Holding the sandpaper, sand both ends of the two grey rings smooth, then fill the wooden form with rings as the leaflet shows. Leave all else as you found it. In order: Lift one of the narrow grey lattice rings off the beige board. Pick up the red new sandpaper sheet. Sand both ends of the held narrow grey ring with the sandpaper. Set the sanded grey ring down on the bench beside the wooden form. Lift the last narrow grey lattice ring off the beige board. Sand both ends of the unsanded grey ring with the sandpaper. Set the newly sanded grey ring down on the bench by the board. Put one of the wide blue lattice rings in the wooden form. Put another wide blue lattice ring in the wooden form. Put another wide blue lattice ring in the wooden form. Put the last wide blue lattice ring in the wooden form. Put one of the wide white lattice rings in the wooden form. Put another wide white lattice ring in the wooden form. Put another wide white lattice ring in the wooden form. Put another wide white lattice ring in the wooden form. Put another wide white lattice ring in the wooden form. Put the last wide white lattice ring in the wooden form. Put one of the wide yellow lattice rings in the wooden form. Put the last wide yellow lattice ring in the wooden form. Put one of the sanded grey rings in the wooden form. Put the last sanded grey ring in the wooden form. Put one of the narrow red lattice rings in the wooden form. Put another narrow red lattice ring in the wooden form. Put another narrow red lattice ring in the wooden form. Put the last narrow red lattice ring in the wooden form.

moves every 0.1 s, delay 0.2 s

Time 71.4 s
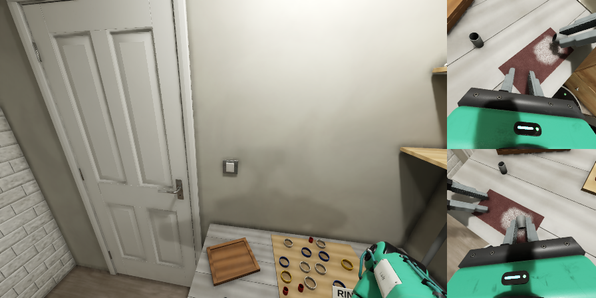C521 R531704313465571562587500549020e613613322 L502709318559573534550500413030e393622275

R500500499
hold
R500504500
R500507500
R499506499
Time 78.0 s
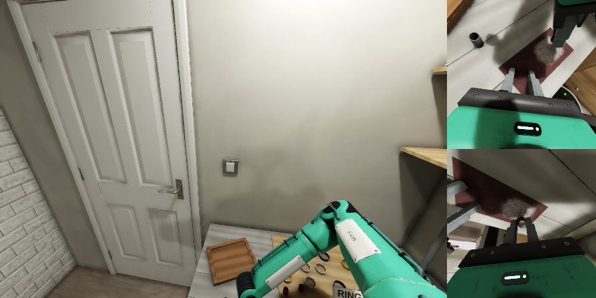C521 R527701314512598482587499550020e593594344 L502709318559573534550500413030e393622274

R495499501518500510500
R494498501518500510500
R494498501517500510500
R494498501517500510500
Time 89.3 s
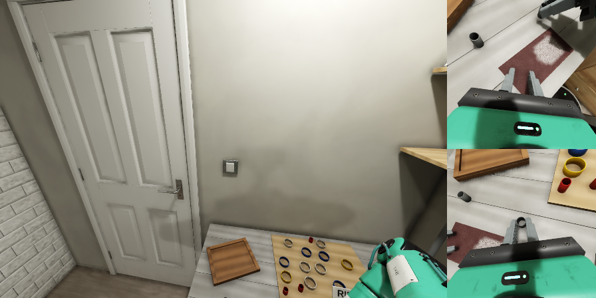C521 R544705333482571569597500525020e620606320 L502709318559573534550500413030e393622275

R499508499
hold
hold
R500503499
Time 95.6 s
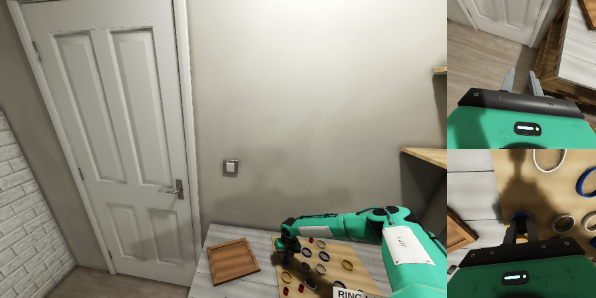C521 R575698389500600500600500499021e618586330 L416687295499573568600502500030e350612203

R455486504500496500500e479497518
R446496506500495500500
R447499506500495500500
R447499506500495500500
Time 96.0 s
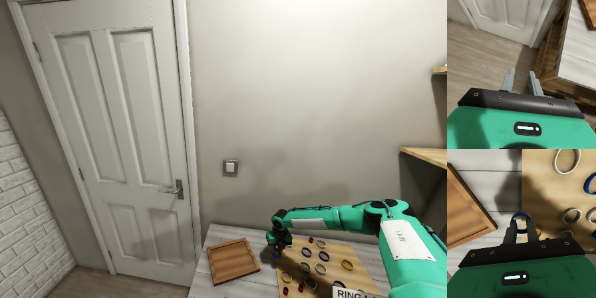C521 R557692391500600499600500505021e612584335 L416687295498574568600501501030e351612203

R447499505500496500500
R447499505500496500500
R447500506501496500500e459507518
R447500506501495500500e456508517
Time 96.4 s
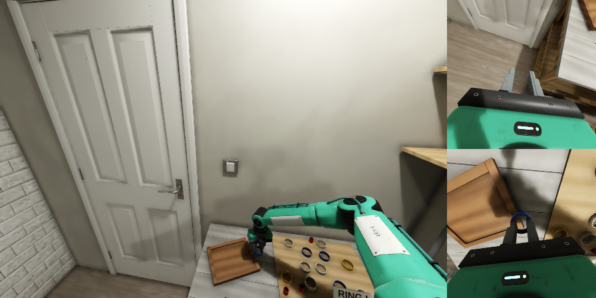C521 R535692394500600499599500511021e598588343 L416687295498573568600502501030e351612203

R447499506500495500500e456508514
R447499505500495500500e455509512
R447500505501496500500e453509510
R447499506501496500500e451509508
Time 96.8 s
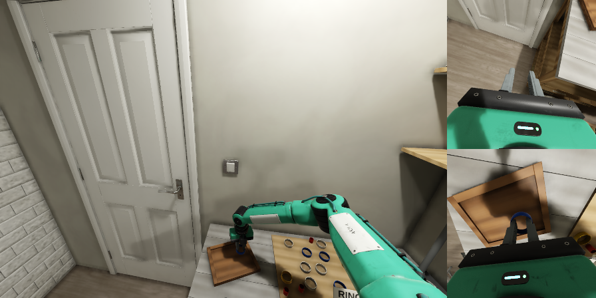C521 R512693396500600499598500518021e581591349 L416687295498573568600501501030e351612203

R449501506500496500500e449510505
R455507505500496501500
R464513503500496501500
R479517501
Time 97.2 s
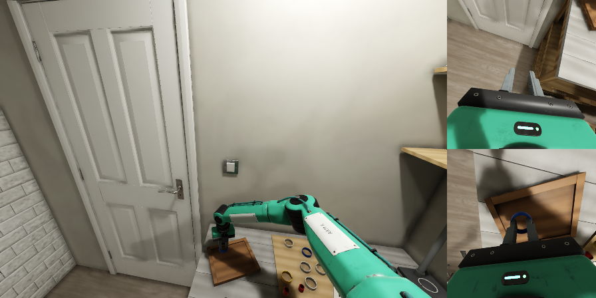C521 R493695399500600499597500524021e561595351 L416687295498573568600501501030e351612203

R492516500
R500509499501500500500
R501502499
R501499500
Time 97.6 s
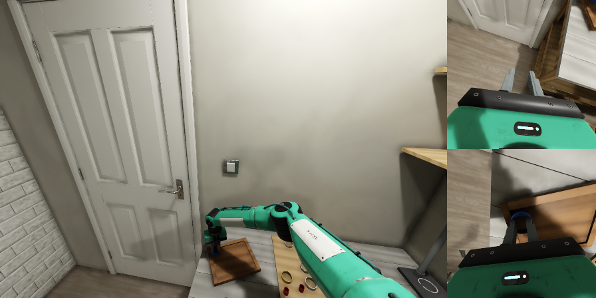C521 R488701399500600499597500525021e553600349 L417687295498573568600501501030e351612203

hold
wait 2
R502499500
R504499501
R504500501
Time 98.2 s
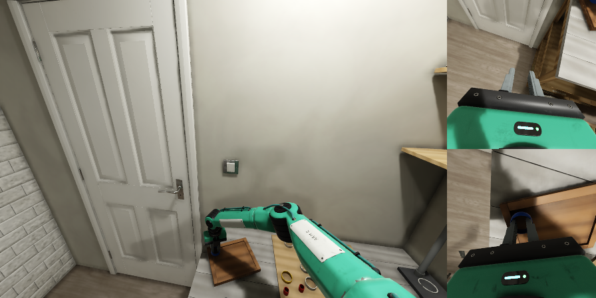C521 R489701400500600500597500525021e553600350 L416687295498573568600501501030e351612203

R502502500
R501503499
R500504499
R500504499
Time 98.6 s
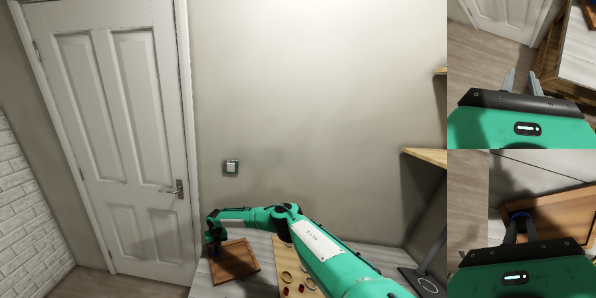C521 R489702400500600500597500525021e553601349 L416687295498573568600501501030e351612203

R500504499
R500504500
R500504500
R500503499
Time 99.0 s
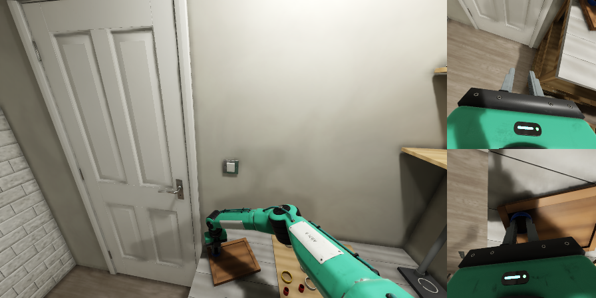C521 R489704400500600500597500525021e552603349 L416687295498573568600501501030e351612203

hold
R500500500500500500496
hold
hold
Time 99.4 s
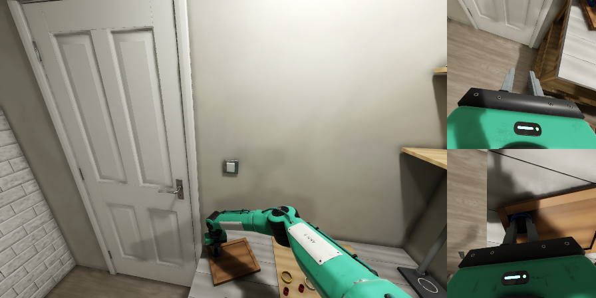C521 R489705401500600499597500525020e551603349 L416687295498573568600501501030e351612203

hold
hold
hold
hold
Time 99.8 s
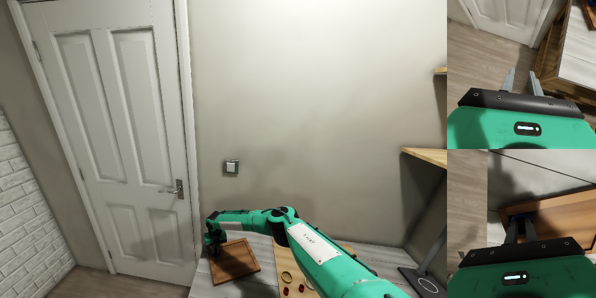C521 R489705400500600499597500525017e551604348 L416687295498573568600501501030e351612203

R501499499
R502499499
hold
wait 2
R501490499500500500492
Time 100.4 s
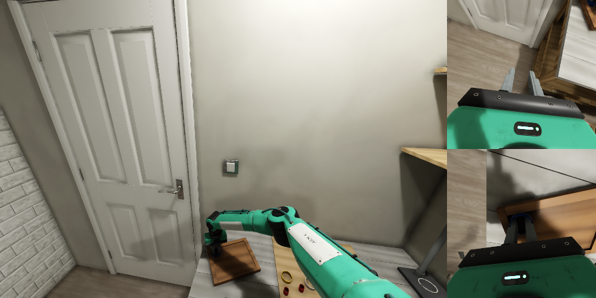C521 R489705400500600499597500525017e551604348 L416687295498573568600501501030e351612203

R502479499e506486505
R509468500500502500500
R520465500500504500500
R537475500500507500500
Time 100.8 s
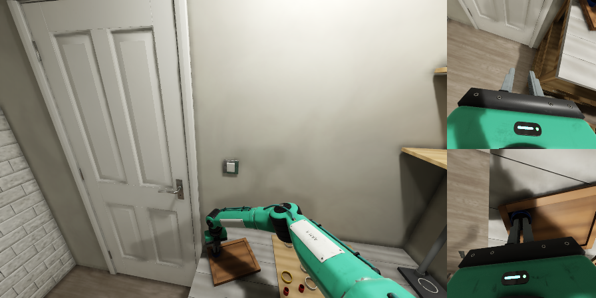C521 R490698400500600500597500524007e556598350 L417688295498573568600501501030e351612203

R551490500500509500500
R558499500500510500500e543493496
R557500500500510500500e541492494
R557500500500510500500e539495492
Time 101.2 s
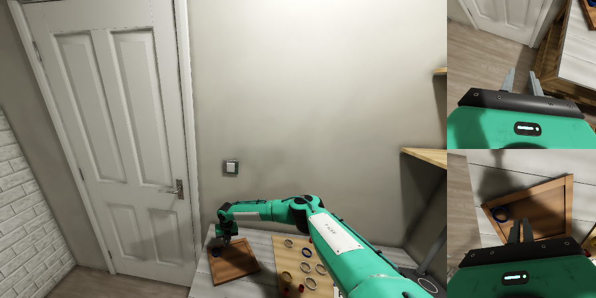C521 R512692401500600500599500511007e573592350 L416687295498573568600501501030e351612203

R557500500500511500500e539495489
R557500499500511500500e537494488
R557500499500510500500e535496487
R557500500499510500500e532496486
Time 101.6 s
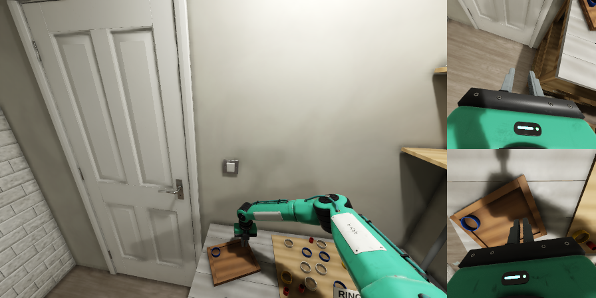C521 R535692401500600500600500495007e591589346 L416687295498573568600501501030e351612203

R557500500499510500500e530496485
R557500500500511500500e528495486
R557500500500511500500
R556499500500510500500
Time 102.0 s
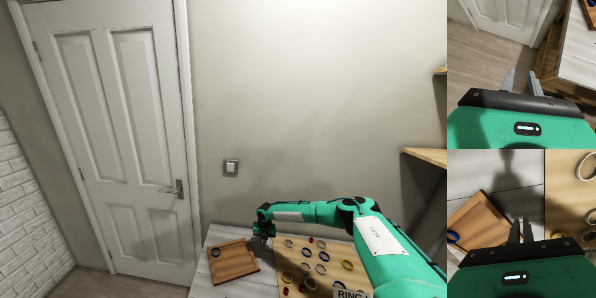C521 R556693401500600499598500482007e605587339 L416687295498573568600502501030e351612203

R556500499500510500500
R557500500500510499500
R557500500500511499500
R556499500501511500500e514495490
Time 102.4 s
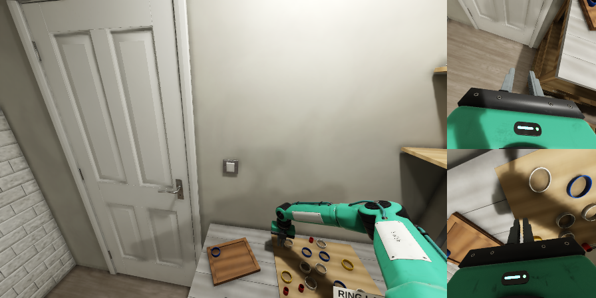C521 R580693402500600499595500468007e615586333 L416687295498573568600502501030e351612203

R555500499501510500500e512496491
R552503500500510500500
R546508499500509500500
R530513499
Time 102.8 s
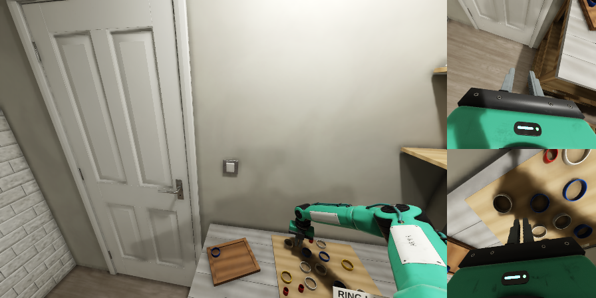C521 R603694402500600499589500454007e620585328 L416687295498573568600502501030e351612203

R513515499500502499500
R502510499
hold
R500498499501500500500
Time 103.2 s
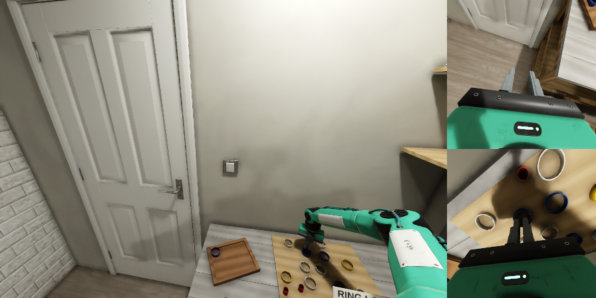C521 R611700402500600499586499449007e619589328 L416687295498574568600502501030e351612203

hold
hold
hold
hold
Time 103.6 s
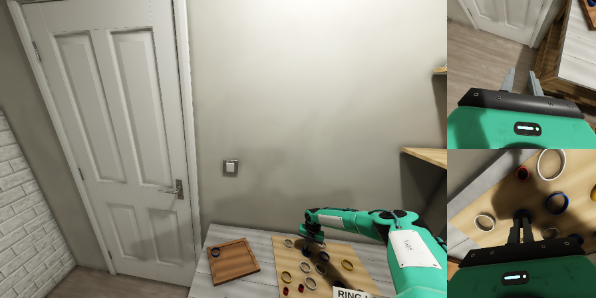C521 R611700402500600500586500449007e619589328 L416687295498573568600502501030e351612203

R498498499
R498498499
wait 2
R500505497
R501511495
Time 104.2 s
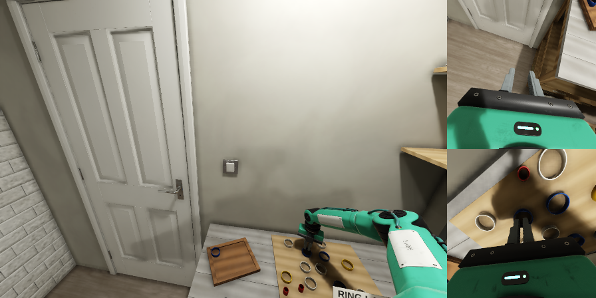C521 R611700402500600500586500449007e619589328 L416687295498573568600502501030e351612203

R501515496
R501514498
R499509499
R500503499500500500517
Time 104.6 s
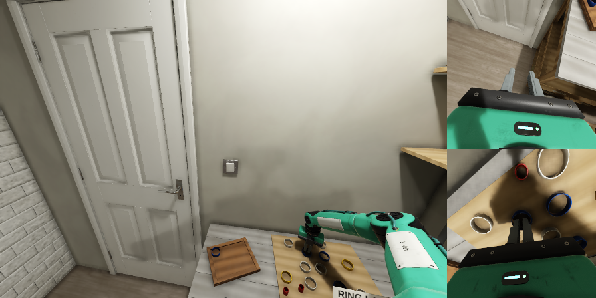C521 R611705401500600500586500449007e617592329 L416687295498573568600502501030e351612203

R500499499
R500499499
hold
R499499499
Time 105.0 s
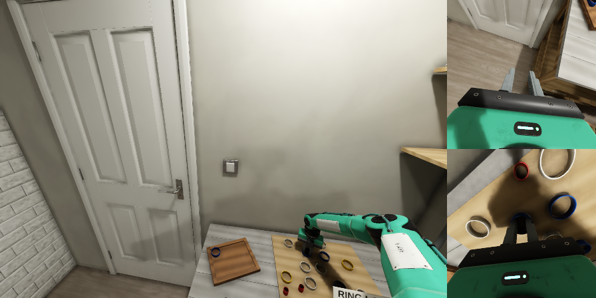C521 R611707401500600499586500449020e617594329 L416687295498573568600502501030e351612203

hold
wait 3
R500490499
R498480498
R493467497500499500500
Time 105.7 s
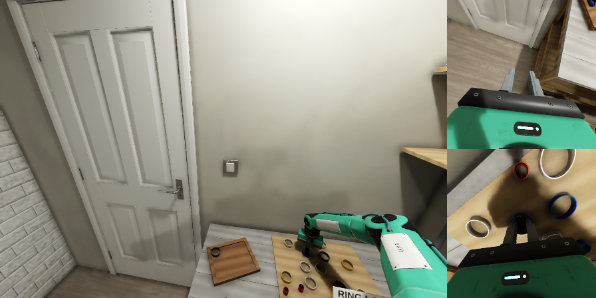C521 R611707401500600499586500449020e617593329 L416687295498573568600502501030e351612203

R484462495500497500500
R468471493500494500500e507481498
R453487489500491500500e499490503
R445497488500489500500e493497507
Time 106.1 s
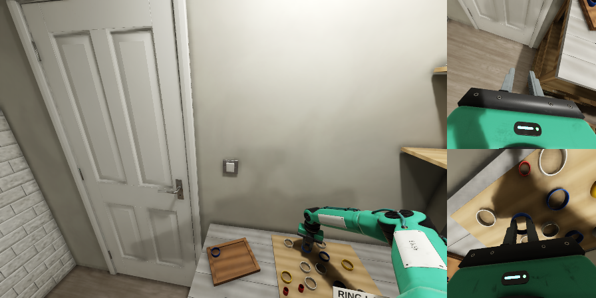C521 R604693400500600500588500453020e623584326 L416687295498573568600502501030e350612203

R445499488500489500500e490500509
R445499488500489500500e487501511
R445499486500489500500e484503514
R445499487500490500500
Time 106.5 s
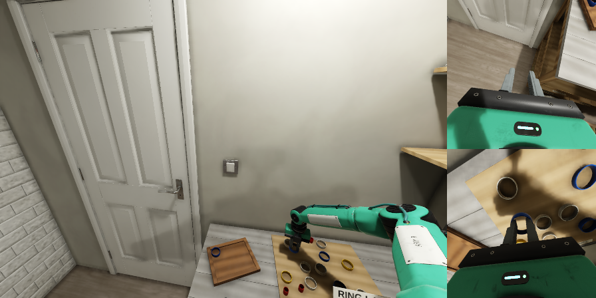C521 R584692396500600500594500466020e620584329 L416687295498573568600502501030e351612203

R444499487499490501500
R444499487499489501500
R446499487500489500500
R445499487500489500500e473504517
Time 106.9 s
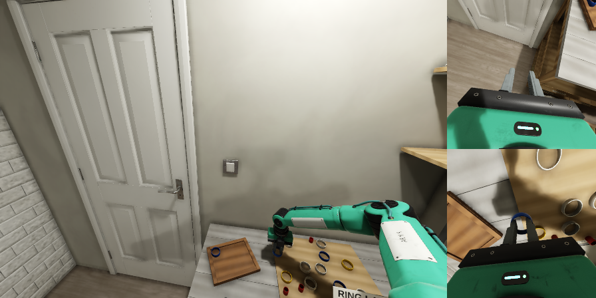C521 R561692391500600499598500480020e612585335 L416687295498573568600502501030e351612203

R445498488500490500500e469505518
R445498488500490500500e468506517
R445499487500489500500e466507516
R446500487500489500500e463507516
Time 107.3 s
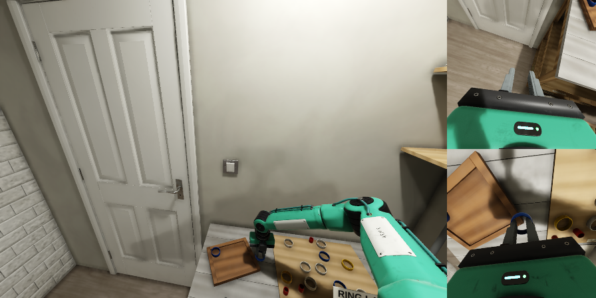C521 R538692386501600500600499496020e601588341 L416687295498573568600502501030e351612203

R446499488500489501500
R446499488500490501500
R446500488500490500500
R452505488500490500500e459509509
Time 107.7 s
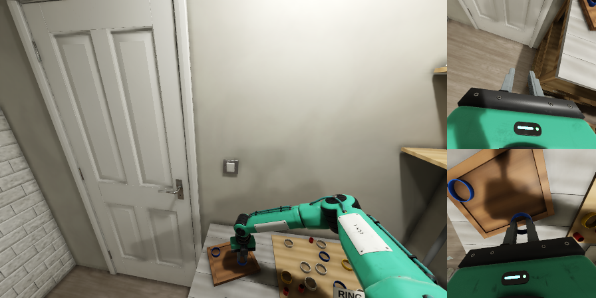C521 R513692381500600499599500514020e586591347 L416687295498573568600502501030e351612203

R460512490500491500500e462511506
R476516494e474512502
R490517496e485512499
R499510499501500501500
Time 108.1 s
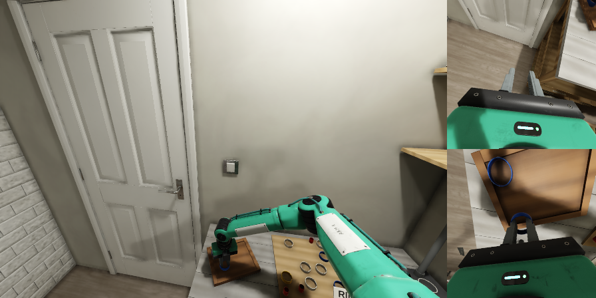C521 R496697377501600499597499525020e572595350 L417687295498573568600501501030e351612203

hold
hold
hold
hold
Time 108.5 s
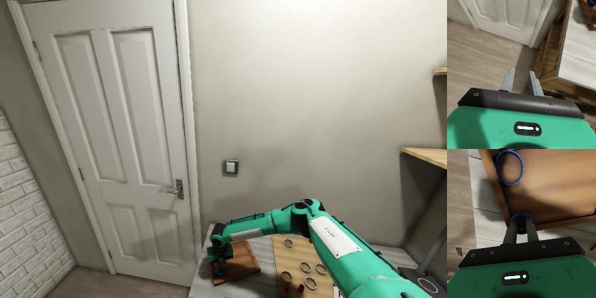C521 R495700377500600500597500525020e571597350 L416687295498573568600501501030e351612203

hold
R502500499
hold
hold
R501499500
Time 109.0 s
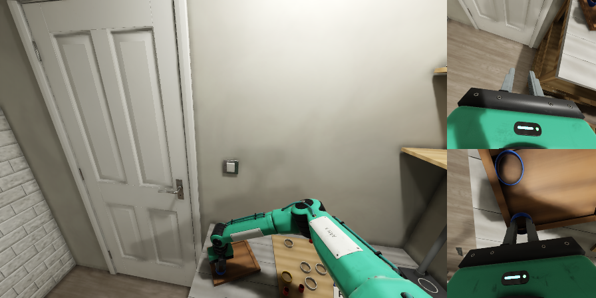C521 R496700377500600500597500525020e571597349 L416687295498573568600501501030e351612203

hold
hold
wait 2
R501501500
R501502500
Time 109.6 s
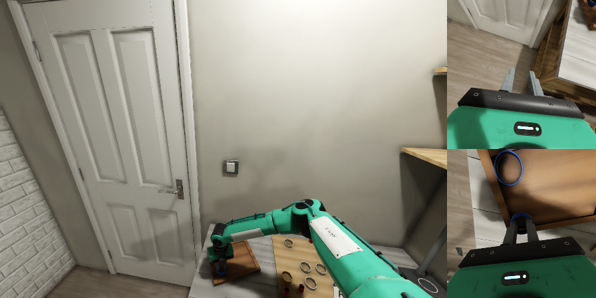C521 R496700377500600500597500525020e571597349 L416687295498573568600501501030e351612203

R500503500
R500504499
R501504499
R501504499
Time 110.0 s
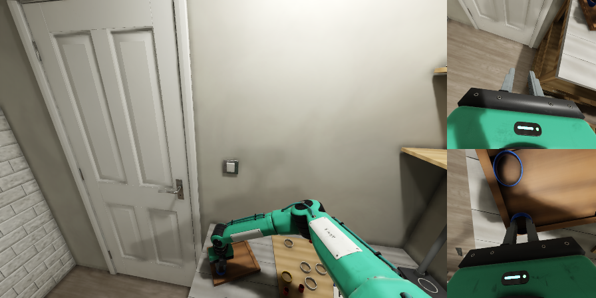C521 R496702377500600500597500525020e570598349 L416687295498573568600501501030e351612203

R500504499
R499504498
R499504498
R500504498
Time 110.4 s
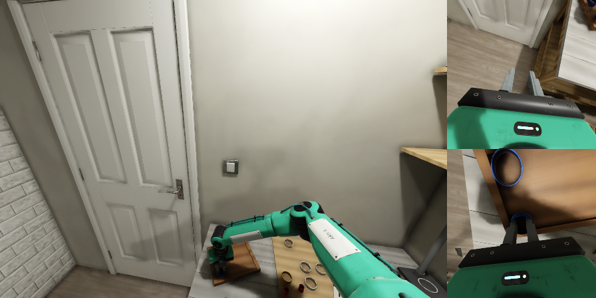C521 R496704377500600500597500525020e570599349 L416687295498573568600501501030e351612203

hold
hold
R501499499500500500496
hold
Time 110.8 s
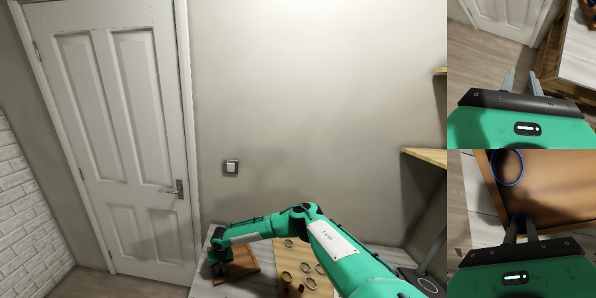C521 R496705377500600500597500525020e569600349 L416687295498573568600501501030e351612203

hold
hold
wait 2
R500490499500500500492
R502479500
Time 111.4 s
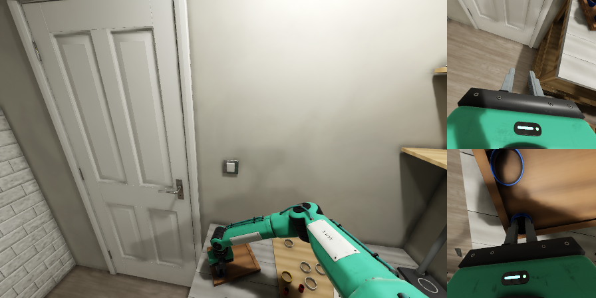C521 R496705377500600500597500525016e569600349 L416687295498573568600501501030e351612203

R510468502500502500500
R521465502500505500500e526478501
R538476504500508500500e534481497
R551490507500511500500e539488492
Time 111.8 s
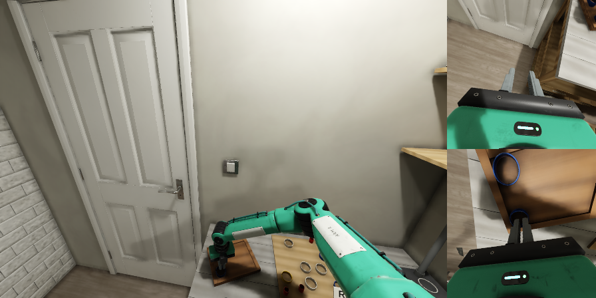C521 R500694377500600500598500522006e577593349 L416687295498573568600501501030e351612203

R558499508500512500500e541494488
R559500508500513500500e540495486
R558500507500513500500e538493485
R557500507500513500500e534493485
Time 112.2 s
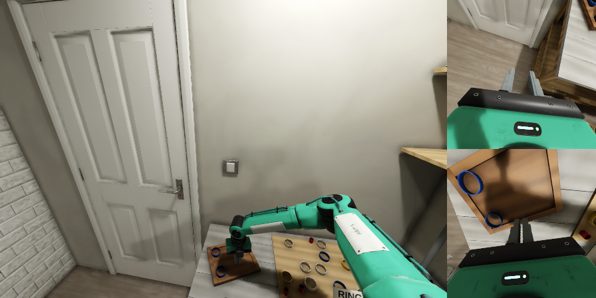C521 R525692381500600500600500503006e594589345 L416687295498573568600501501030e351612203

R557500507500512500500
R558500507500512500500
R558500508500513500500
R558500508500513499500
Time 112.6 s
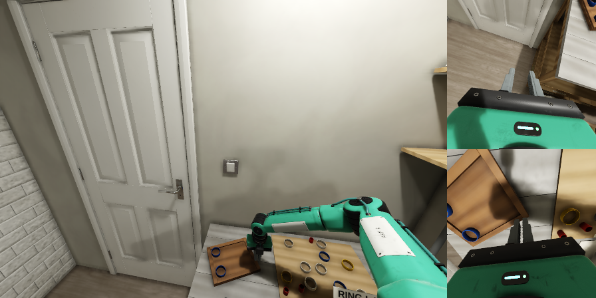C521 R549692384500600500599500485006e609586337 L416687295498573568600501501030e351612203

R557500507500512499500e522493485
R557500507500512500500e520493485
R557499507500513500500e518494486
R558499507500513500500
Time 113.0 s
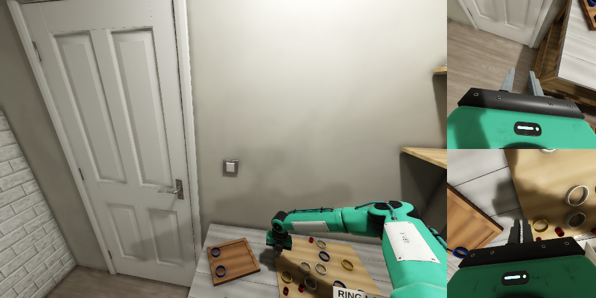C521 R573692388500600500594500467006e619583330 L416687295498573568600502501030e351612203

R557500507500513500500
R557500507500513500500
R557499507500512499500
R557499507500512499500
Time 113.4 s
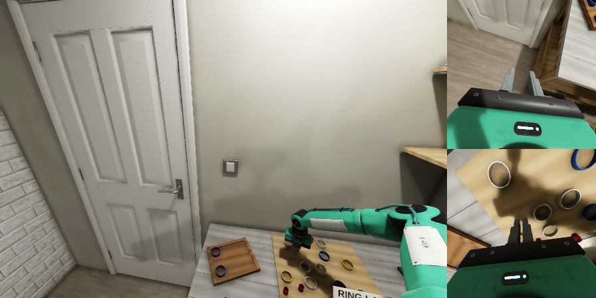C521 R594693391499600499587500452006e626582324 L416687295498573568600502501030e350612203

R556499507501513500500
R556500507501513500500e501501499
R553503507500512499500
R546507507500511499500
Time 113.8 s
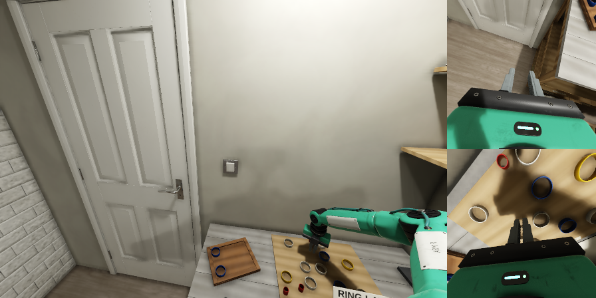C521 R621693395500600500576500435006e628582320 L416687296498573568600502501030e350612203

R530513503
R514515500501502500500
R502510499
hold
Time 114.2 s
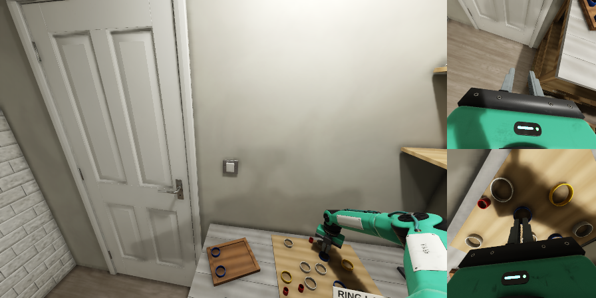C521 R631699396500600499570500429006e625587322 L416687295498574568600502501030e350612203

hold
hold
R500499499
hold
R499502499
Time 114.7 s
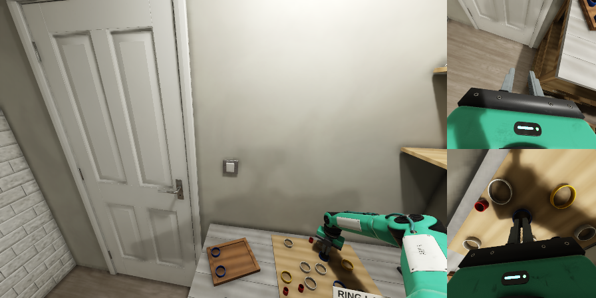C521 R632700396500600500570500429006e625588323 L416687295498573568600502501030e351612203

R499508498
R499514498
R500515498
R500511498
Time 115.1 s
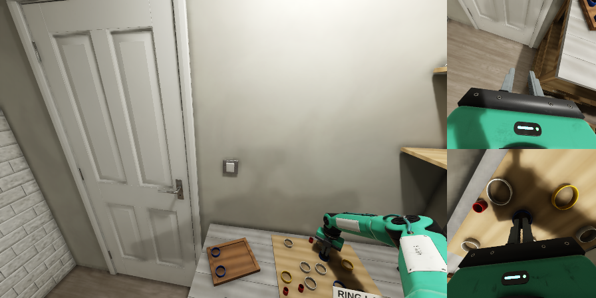C521 R632703396500600500570500429006e623590323 L416687295498573568600502501030e351612203

R500505498
R500501499500500499518
R500500499
R499500499500500500500
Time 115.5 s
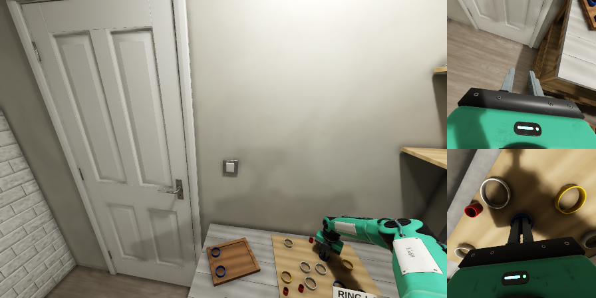C521 R632707396500600500570500429014e622593324 L416687295498573568600502501030e350612203

hold
hold
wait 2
R499490498
R498479499
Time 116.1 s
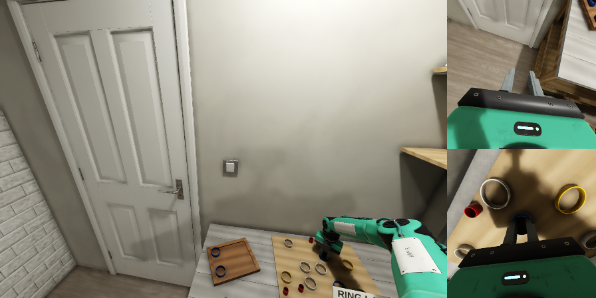C521 R632707396500600500570500429020e622593324 L416687295498573568600502501030e351612203

R493466500500499500500
R482462501500497500500
R466472503500493500500e504482501
R451487506500490500500
